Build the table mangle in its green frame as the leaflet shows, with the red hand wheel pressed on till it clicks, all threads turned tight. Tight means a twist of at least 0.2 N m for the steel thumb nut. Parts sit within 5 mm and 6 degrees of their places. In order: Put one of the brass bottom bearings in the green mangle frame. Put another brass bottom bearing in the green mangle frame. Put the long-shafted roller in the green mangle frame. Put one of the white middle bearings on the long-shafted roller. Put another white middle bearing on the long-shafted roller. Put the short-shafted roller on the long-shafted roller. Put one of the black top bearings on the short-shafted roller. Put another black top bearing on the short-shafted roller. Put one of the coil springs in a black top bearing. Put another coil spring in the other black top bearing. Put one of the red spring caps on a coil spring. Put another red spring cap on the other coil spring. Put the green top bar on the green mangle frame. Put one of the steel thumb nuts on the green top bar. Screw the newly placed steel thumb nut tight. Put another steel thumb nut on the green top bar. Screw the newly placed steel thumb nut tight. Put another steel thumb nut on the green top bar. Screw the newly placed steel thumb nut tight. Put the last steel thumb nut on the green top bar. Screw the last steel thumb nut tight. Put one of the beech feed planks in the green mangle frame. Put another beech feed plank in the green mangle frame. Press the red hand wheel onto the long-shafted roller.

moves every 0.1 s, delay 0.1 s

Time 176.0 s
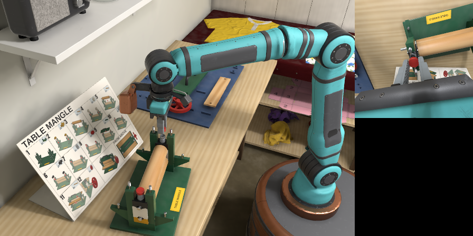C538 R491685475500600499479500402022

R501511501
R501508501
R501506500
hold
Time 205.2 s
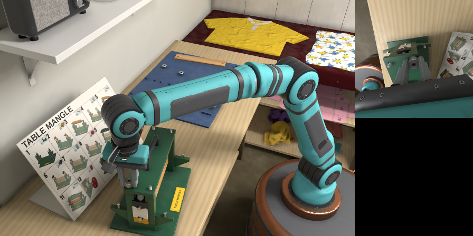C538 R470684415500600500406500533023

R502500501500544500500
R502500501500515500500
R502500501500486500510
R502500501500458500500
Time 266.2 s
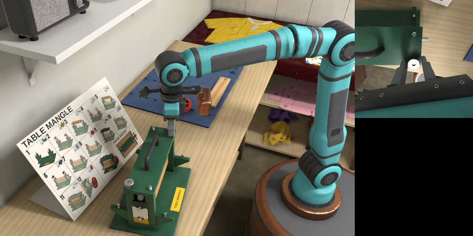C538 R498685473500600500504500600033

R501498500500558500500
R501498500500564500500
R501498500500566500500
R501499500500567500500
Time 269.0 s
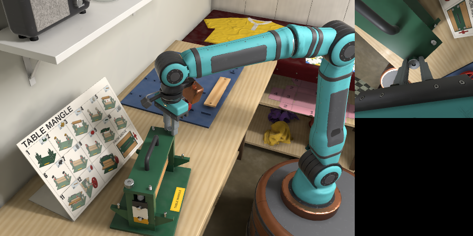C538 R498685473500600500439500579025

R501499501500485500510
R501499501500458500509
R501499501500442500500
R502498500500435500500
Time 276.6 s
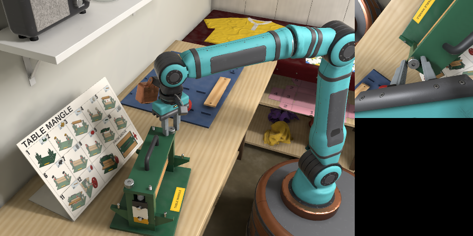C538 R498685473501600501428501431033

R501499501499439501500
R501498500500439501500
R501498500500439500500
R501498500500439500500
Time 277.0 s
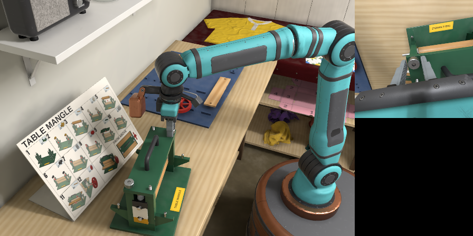C538 R498685473500600501496501400033

R501498501500440500500
R502498501500440500500
R502499501500441500500
R501499501499446500500
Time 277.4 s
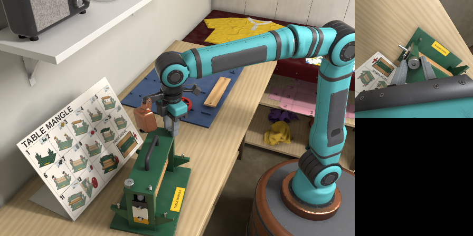C538 R498685473500600501572501430033

R501499501499455500500
R501498501500472500500
R502498500500487500500
hold
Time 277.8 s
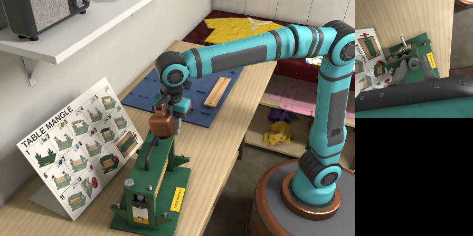C538 R498685473499600500593501464033

hold
hold
R501499501500514500480
R501499501500529500500
R501499500500545500500
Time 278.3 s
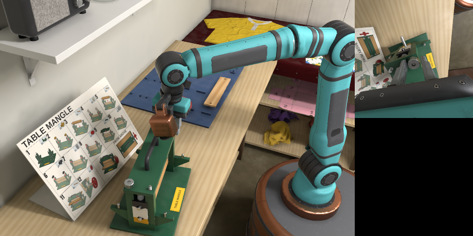C538 R498685473500600500593500462028

R501499500500554500500
R501499500500560500500
R501499500500561500500
R501499500500562500500
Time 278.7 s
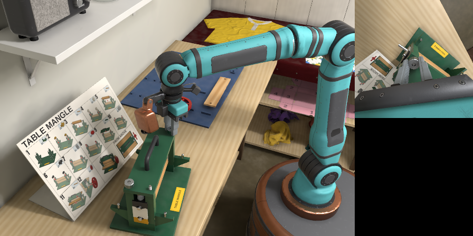C538 R498685473500600500554500416023

R501499501500561500500
R501499501500561500500
R501499501500561500500
R501499501500561500500
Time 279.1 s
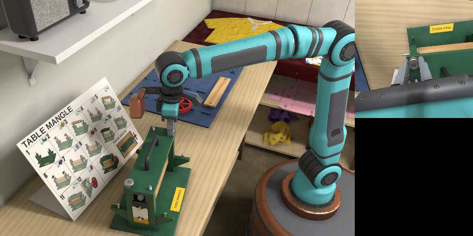C538 R498685473500600500481500402023

R501499501500560500500
R501499501500554500500
R501499501500546500500
R501499501500532500500
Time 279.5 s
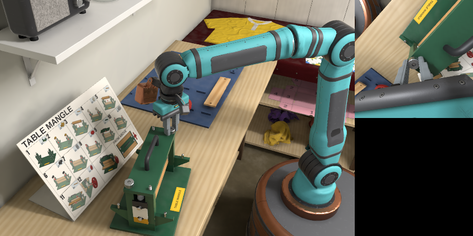C538 R498685473500600500420500440023

R501499501500521500500
R501499501500514500500
R501499501500512500500
R501499501500511500500
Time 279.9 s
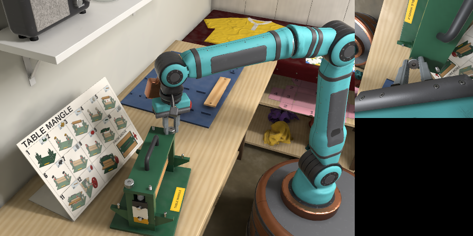C538 R498685473500600500405500469023

R501499501500511500500
R501499501500511500500
R501499501500511500500
R501499501500510500500
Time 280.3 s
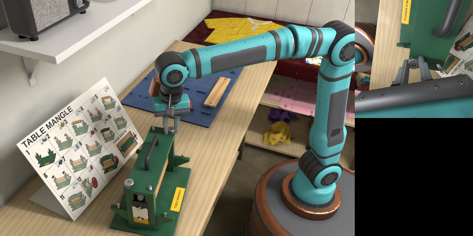C538 R498685473500600500401500483023

R501499501500510500500
R501499501500511500500
R501499501500511500500
R501499501500511500500
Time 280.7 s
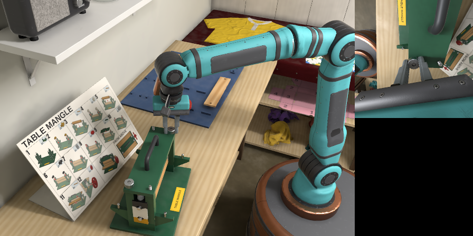C538 R498685473500600500400500497023

R501499501500511500500
R501499501500511500500
R501499501500511500500
R501499501500511500500
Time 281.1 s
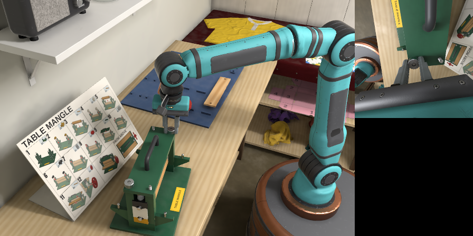C538 R498685473500600500401500513023

R501499501500511500500
R501499501500511500500
R501499501500510500500
R501499501500510500500
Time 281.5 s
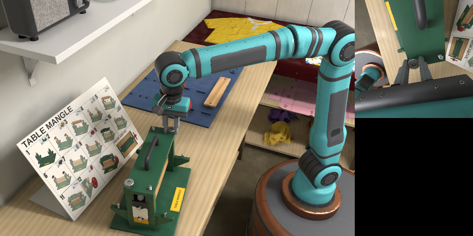C538 R498685473500600500403500525023

R501499501500511500500
R501499501500511500500
R501499501500511500500
R501499501500511500500
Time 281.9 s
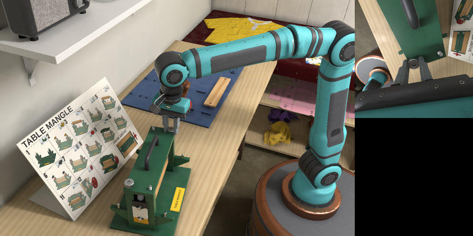C538 R498685473500600500408500538023

R501499501500511500500
R501499501500511500500
R501499501500511500500
R501499501500511500500
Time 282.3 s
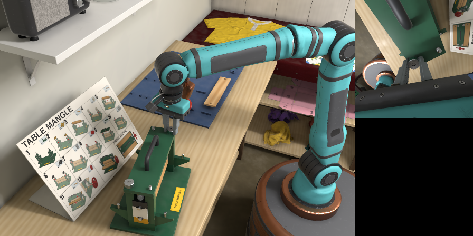C538 R498685473500600500414500551023

R501499501500510500500
R501499501500510500500
R501499501500511500500
R501499501500511500500
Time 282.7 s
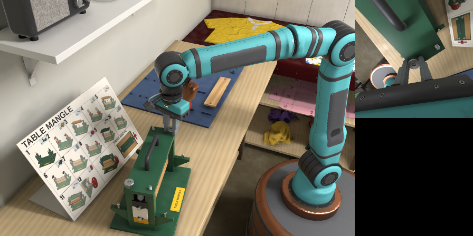C538 R498685473500600500423500563023

R501499501500511500500
R501499501500511500500
R501499501500511500500
R501499501500511500500
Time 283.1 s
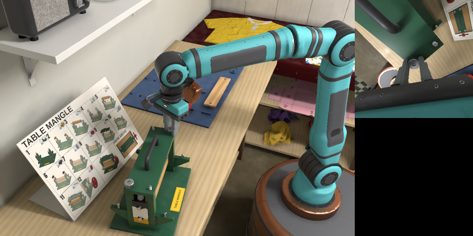C538 R498685473500600500431500572023

R501499501500511500500
R501499501500511500500
R501499501500510500500
R501499501500510500500
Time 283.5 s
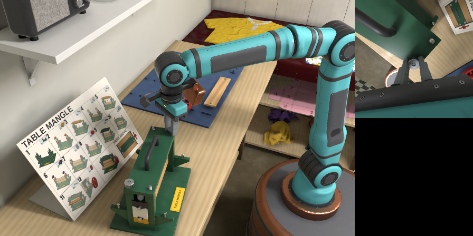C538 R498685473500600500444500583023

R501499501500510500500
R501499501500507500500
hold
hold
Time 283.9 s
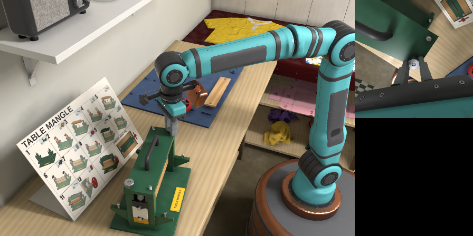C538 R498685473500600500453500588023

hold
R501499501500486500510
R501499501500471500500
R501499501500455500500
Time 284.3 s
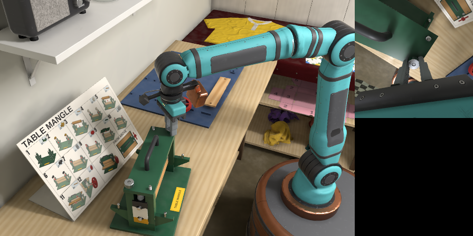C538 R498685473500600500451500587023

R502498500500447500500
R502498500500443500500
R501498500500442500500
R501498501500442500500
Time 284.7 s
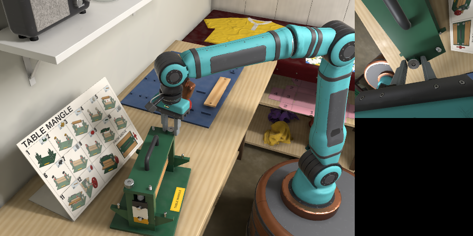C538 R498685473501600500406501535033

R501499500500443500500
R502499500500448501500
R502499500500456501500
R501498501500472501500
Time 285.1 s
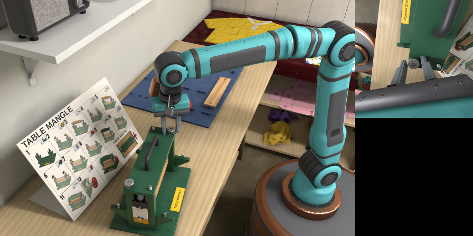C538 R498686473501600501403501475033

R501498501500487500500
hold
hold
hold
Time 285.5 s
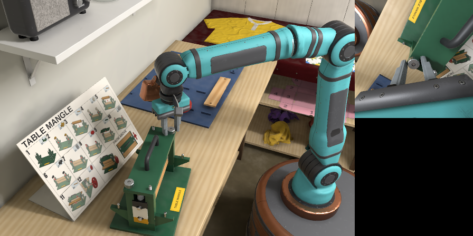C538 R498685473500600501412501452033

R501499501500504500480
R501499501500508500500
R501499501500511500500
R501499501500512500500
R501499501500511500500
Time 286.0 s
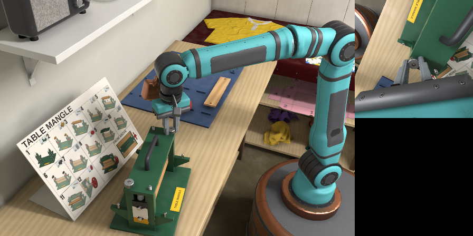C538 R498685473501600501409501459023

R501499501500511500500
R501499501500511500500
R501499501500512500500
R501499501500512500500
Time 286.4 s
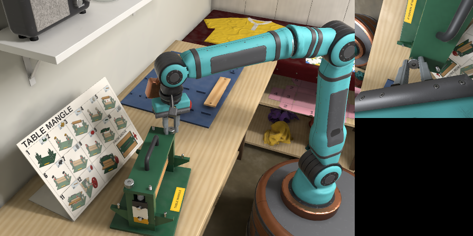C538 R498685473501600501404501471023

R501499501500512500500
R501499501500512500500
R501499501500511500500
R501499501500509500500
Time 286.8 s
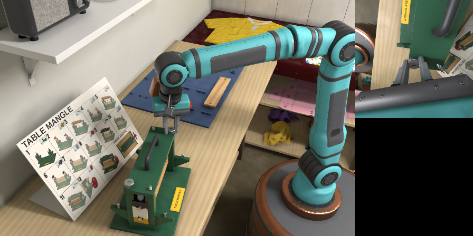C538 R498685473501600500401501485023

R501499501500498500500
hold
hold
hold
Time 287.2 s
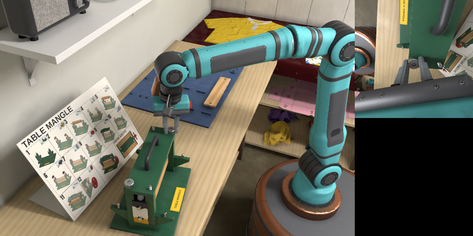C538 R498685473501600500401501488023

hold
R501499500500505500500
R501499500500511500500
R501499500500516500500
R501499500500518500500
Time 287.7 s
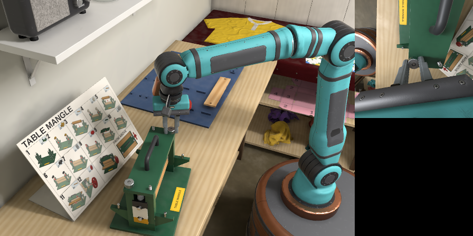C538 R498685473501600500400501494023

R501499501500513500500
R501499501500508500500
hold
hold
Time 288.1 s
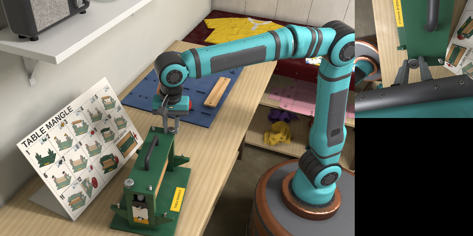C538 R498685473501600500400501506024

R501498500500502500512
hold
hold
R502499501
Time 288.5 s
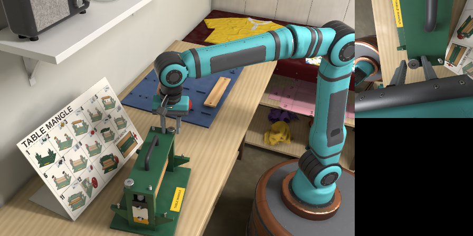C538 R498685473501600500400501508036

R502497501
R501490501
R501481501500501501500
R501477505500500501500
R502479512500497500500
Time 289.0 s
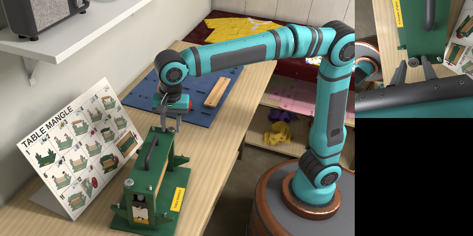C538 R498682473500600500400500509036

R503486527500492500500
R504494542500487500500
R506500558500481500500
R506503566500477500503
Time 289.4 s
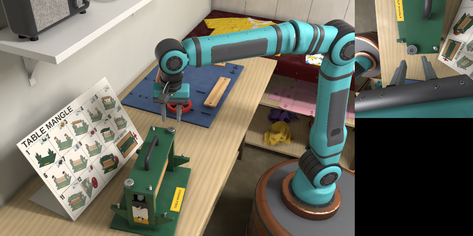C538 R498678481500600500400500501036

R506506571500473500500
R507508572500471500504
R507510572500468501500
R506511572501467501500
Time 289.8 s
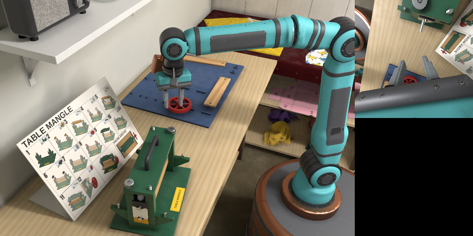C538 R500680505501600500405500470040

R506512571501466501500
R506512570501465500503
R506513569501465500500
R506513567501465500500
